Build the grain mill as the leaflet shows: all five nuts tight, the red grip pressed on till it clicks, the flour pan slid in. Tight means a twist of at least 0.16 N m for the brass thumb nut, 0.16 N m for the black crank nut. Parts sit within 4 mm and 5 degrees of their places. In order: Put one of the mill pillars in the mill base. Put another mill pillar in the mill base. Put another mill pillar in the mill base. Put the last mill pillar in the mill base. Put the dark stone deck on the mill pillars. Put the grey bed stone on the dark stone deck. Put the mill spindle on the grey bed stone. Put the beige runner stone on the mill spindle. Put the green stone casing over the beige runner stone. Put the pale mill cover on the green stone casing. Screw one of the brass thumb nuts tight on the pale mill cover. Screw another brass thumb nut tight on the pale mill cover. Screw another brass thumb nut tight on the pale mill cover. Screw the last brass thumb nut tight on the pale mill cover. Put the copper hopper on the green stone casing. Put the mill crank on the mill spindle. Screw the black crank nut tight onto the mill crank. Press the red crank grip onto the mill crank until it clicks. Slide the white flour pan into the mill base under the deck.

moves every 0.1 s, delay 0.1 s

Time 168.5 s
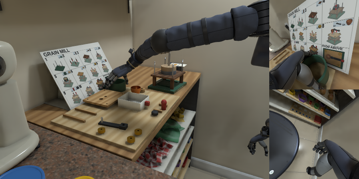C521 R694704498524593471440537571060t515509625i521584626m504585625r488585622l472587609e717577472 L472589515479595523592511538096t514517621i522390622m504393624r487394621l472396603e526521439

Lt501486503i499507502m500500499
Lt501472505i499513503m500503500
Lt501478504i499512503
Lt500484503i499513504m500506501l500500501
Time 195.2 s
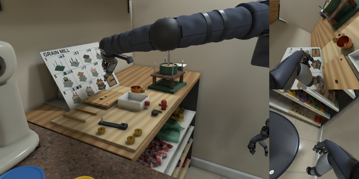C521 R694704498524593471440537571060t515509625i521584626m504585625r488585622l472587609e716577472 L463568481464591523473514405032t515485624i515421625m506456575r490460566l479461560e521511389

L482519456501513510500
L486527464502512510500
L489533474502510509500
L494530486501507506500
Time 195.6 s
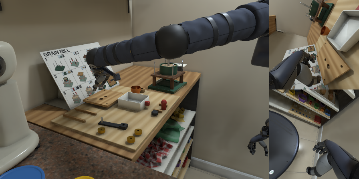C521 R694704498524593472440537571060t515509625i521584626m504585625r488585622l472587609e716577472 L455576462456584533454510412032t515485624i515421625m506456575r490460566l479461560e524516383

L497521495501504503500
L500511499500502502500
hold
hold
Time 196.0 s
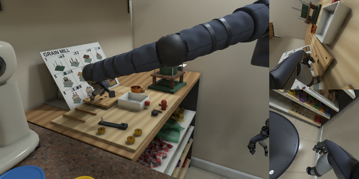C521 R694704498524593471440537571060t515509625i521584626m504585625r488585622l472587609e716577472 L453586458454581538447509416032t515485624i515421625m506456575r490460566l479461560e524521385

hold
L501507501
L501513501500501499500e502513506
L501515501e503515507
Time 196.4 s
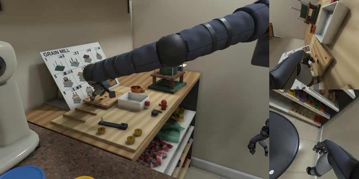C521 R694704498524593471440537571060t515509625i521584626m504585625r488585622l472587609e716577472 L454587458453580537447508416032t515485624i515421625m506456575r490460566l479461560e524522385

L501513500500500500500e502511504
L501507500
L501503499
hold
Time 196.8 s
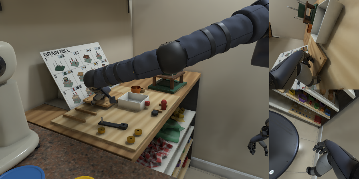C521 R694704498524593471440537571060t515509625i521584626m504585625r488585622l472587609e717577471 L454592459454580538446509416032t515485624i515421625m506456575r490460566l479461560e525526387

hold
L500501499t500495500i500504500
Lt500488500i500512500
Lt501493499i501507499m500500499l500500499
Lt501485497i502516497m500500497r500500497l500500498
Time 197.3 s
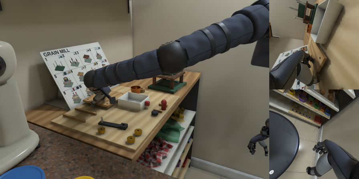C521 R694704498524593471440537571060t515509625i521584626m504585625r488585622l472587609e717577471 L454592459454580538446509416026t515481624i514424625m506456575r490460566l479461560e525527387

Lt502477493i504523493l500500497
Lt501475493i503525493m500500497r500500497
L500497499m500500497r500500497l501499497
L500492499m500500497r500500497
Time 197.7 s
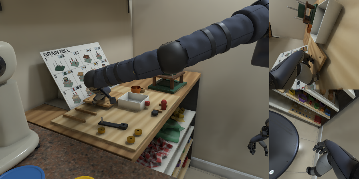C521 R694704498524593471440537571060t515509625i521584626m504585625r488585622l472587609e717577471 L454592458454580538446509416019t516476624i515428625m506456572r490460563l479461557e525527387

L500486500t501484496i502517496m500500497r500500497l501499498
L501482501t502486497i502514497m500500497r500500497l500500498
L501482501t504484496i503516496m500500497l500500498
L500484500t504481495i503519495m500500497r500499497l500500498
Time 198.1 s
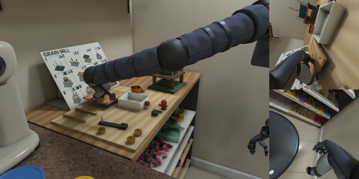C521 R694704498524593471440537571060t515509625i521584626m504585625r488585622l472587609e717577471 L454588458454581537446508416019t514477624i515428625m506456568r490460560l479460555e525524385

L500491500t504479494i503522494m501500497l500499498
Lt503476493i502524493
Lm500499498r500499499
Lt504476493l500499499
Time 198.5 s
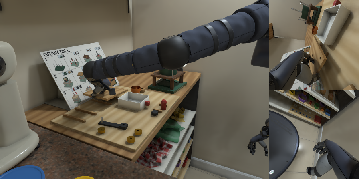C521 R694704498524593471440537571060t515509625i521584626m504585625r488585622l472587609e717577471 L454583458454581537446508416019t514476624i516428625m507456564r490460557l479459552e525522384

L501497500r499498499
L502490500
L503479501501500499500
L509467506501502499500
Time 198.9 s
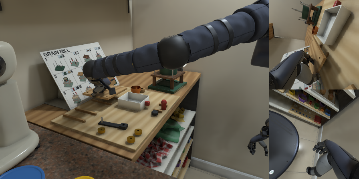C521 R694704498524593471440537571060t515509625i521584626m504585625r488585622l472587609e717577471 L454582458454581537446508416020t515476624i514429625m506455563r490458556l478458551e525521383

L517459512501503500500
L526458518501504500500
L532462522501505499500
L536467525501505499500e502486491
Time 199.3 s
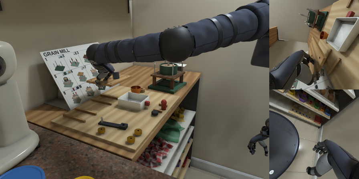C521 R694704498524593471440537571060t515509625i521584626m504585625r488585622l472587609e717577471 L461566463456580540443509418020t515476624i514429625m506455563r490458556l478458551e526515377

L538471526501505499500e500487495
L539473527501505499500
L540475527501504500500
L541476528501503500500
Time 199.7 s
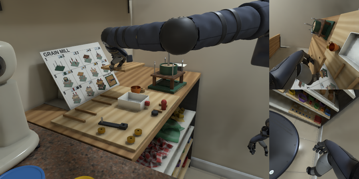C521 R694704498524593471440537571060t515509625i521584626m504585625r488585622l472587609e716577472 L475555473459581543438510422019t515476624i514429625m506455563r490458556l478458551e526510374

L542477528501503499500
L543478528
L543480528501501499500
L543481529502501499500
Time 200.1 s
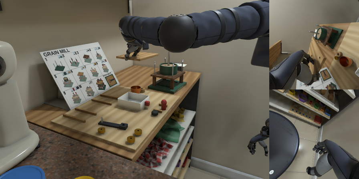C521 R694704498524593471440537571060t515509625i521584626m504585625r488585622l472587609e716577472 L495543487461580545434510425019t515476624i514429625m506455563r490458556l478458551e525509376

L544482529e493497517
L545483528501499499500
L545483528501498499500
L545486528501497499500
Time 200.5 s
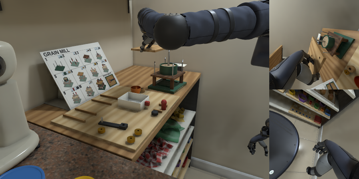C521 R694704498524593471440537571060t515509625i521584626m504585625r488585622l472587609e717577471 L514536500462580546434511425019t515476624i514429625m506455563r490458556l478458551e522508383

L545489528501496499500
L543498527501496499500
L538508524502497499500
L524514515502498499500
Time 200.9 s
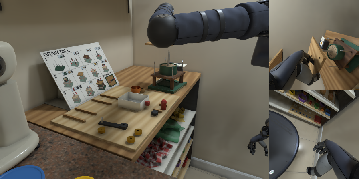C521 R694704498524593471440537571060t515509625i521584626m504585625r488585622l472587609e716577471 L531531510460580545438512423019t515476624i514429625m506455563r490458556l478458551e519509397

L511515505
L503510500
hold
hold
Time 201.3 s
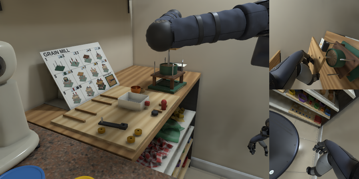C521 R694704498524593471440537571060t515509625i521584626m504585625r488585622l472587609e716577471 L540538516459580545440514421020t515476624i514429625m506455563r490458556l478458551e519512402

hold
L500501500499501501500
L500502499498502502500
L500504499498502502500
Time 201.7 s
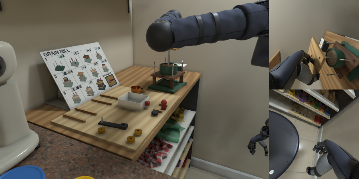C521 R694704498524593471440537571060t515509625i521584626m504585625r488585622l472587609e716577472 L540538516459580545440514421019t515476624i514429625m506455563r490458556l478458551e519512402

L501505500499502502500
L501506500
L500506500500501501500e500499499
L500507500
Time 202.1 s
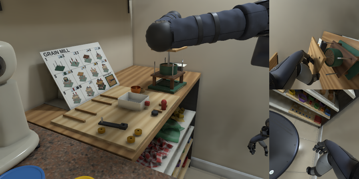C521 R694704498524593471440537571060t515509625i521584626m504585625r488585622l472587609e716577472 L540540516458579544437509423019t515476624i514429625m506455563r490458556l478458551e519513403

L500506500
L500507499
L500506499
hold
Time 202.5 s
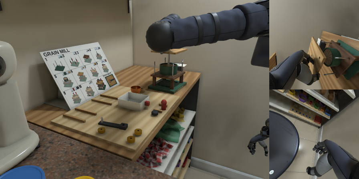C521 R694704498524593471440537571060t515509625i521584626m504585625r488585622l472587609e716577472 L540543516458579544436509423019t515476624i514429625m506455563r490458556l478458551e519513402

hold
hold
L500503500
L501507500
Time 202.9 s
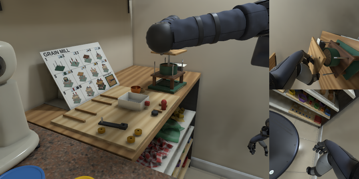C521 R694704498524593471440537571060t515509625i521584626m504585625r488585622l472587609e716577472 L540544516458579544436509423019t515476624i514429625m506455563r490458556l478458551e519514402

L501508500
L501507500
L500504500
Lt501476493r500499500
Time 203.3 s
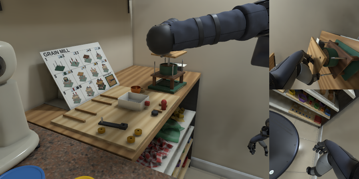C521 R694704498524593471440537571060t515509625i521584626m504585625r488585622l472587609e716577472 L540547516458579544436509423020t516476624i514429625m506455563r490458556l478458551e519515402

hold
hold
L500497500
L499494501
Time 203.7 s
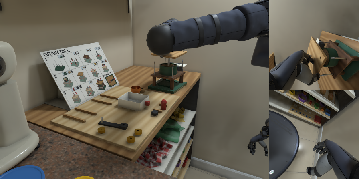C521 R694704498524593471440537571060t515509625i521584626m504585625r488585622l472587609e716577472 L540548516458579544436509423020t515476624i514429625m506455563r490457556l478458551e519515402

L499494500500498500500
L500497499
L501498498500500500500
L500499498500502500500
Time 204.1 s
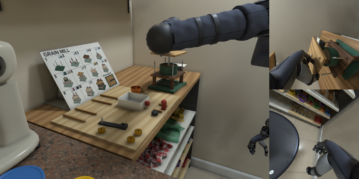C521 R694704498524593471440537571060t515509625i521584626m504585625r488585622l472587609e716577472 L540546516457579543438509422019t514476624i514429625m506455563r490457556l478458551e519515402

L501499499500502500500
L501499501500502500500
L502499501500501500500
L503500501501498499500
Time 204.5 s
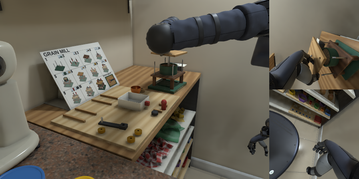C521 R694704498524593471440537571060t515509625i521584626m504585625r488585622l472587609e716577472 L540546516458579544436508424019t514476624i514429625m506455563r490457556l478458551e519514402

L503500501501497499500
L501499501
L498499501
L496499501500502500500
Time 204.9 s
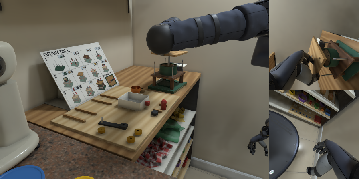C521 R694704498524593471440537571060t515509625i521584626m504585625r488585622l472587609e716577472 L541546516457579543438509422019t514476624i514429625m506455563r490457556l478458551e519515403

L496499499500503500500t504476493
L498500498
L501503498
L504506499501499500500
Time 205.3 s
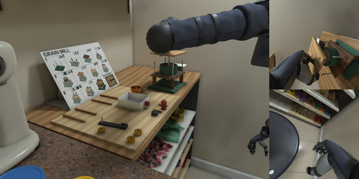C521 R694704498524593471440537571060t515509625i521584626m504585625r488585622l472587609e716577472 L539546516458579544436509424019t514476624i514429625m506455563r490457556l478458551e519514402

hold
hold
hold
L500497499498499500500
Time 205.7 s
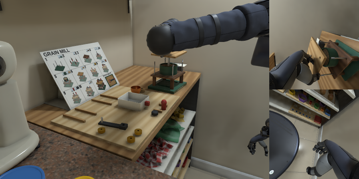C521 R694704498524593471440537571060t515509625i521584626m504585625r488585622l472587609e716577472 L540547516458579545436510423020t516476624i514429625m506455563r490457556l478458551e519515402

L501494498496498499500
L502495499
L502497500499500500500
L501498501500502500500
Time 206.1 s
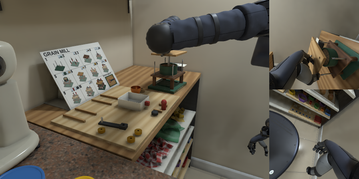C521 R694704498524593471440537571060t515509625i521584626m504585625r488585622l472587609e716577472 L541546515458581541438507422020t515476624i514429625m506455563r490457556l478458551e519514403

L500499503501503500500
L500499503
L499500502500500500500
L499499501500498500500
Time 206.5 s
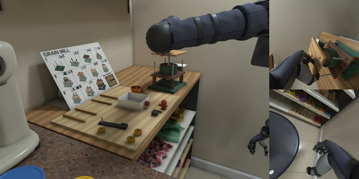C521 R694704498524593471440537571060t515509625i521584626m504585625r488585622l472587609e716577472 L541546516459581542436507424020t515476624i514429625m506455563r490457556l478458551e519514404

L499499500500497500500
L499499498
L498499497501501500500
L499499497501502500500
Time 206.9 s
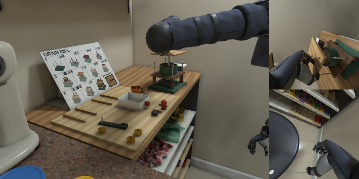C521 R694704498524593471440537571060t515509625i521584626m504585625r488585622l472587609e716577472 L540546516457581541438507422020t515476624i514429625m506455563r490457556l478458551e519514404

L500500497500503500500
L502500498
L503500500500499499500
L503503501
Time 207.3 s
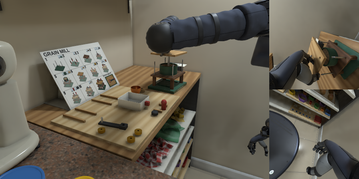C521 R694704498524593471440537571060t515509625i521584626m504585625r488585622l472587609e716577472 L540546515459581542436506424020t515476624i514429625m506455563r490457556l478458551e519514403

L500506501
L499504501
L500502500
hold
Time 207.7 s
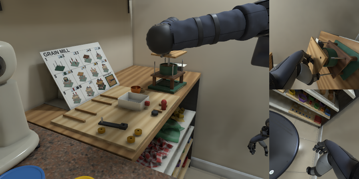C521 R694704498524593471440537571060t515509625i521584626m504585625r488585622l472587609e716577472 L540547516459581542436507423020t516477624i514429625m506455563r490457556l478458551e519515403

hold
L501498501498498500500
L501496501497498500500
L500496502498500500500
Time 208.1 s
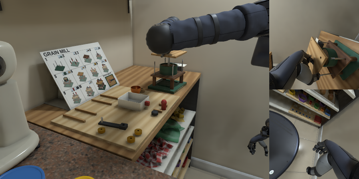C521 R694704498524593471440537571060t515509625i521584626m504585625r488585622l472587609e716577472 L541547516458582540438506422020t516477624i514429625m506455563r490457556l478458551e519515404

L499498502499502500500
L498499501500502501500
L498500500
L498500499
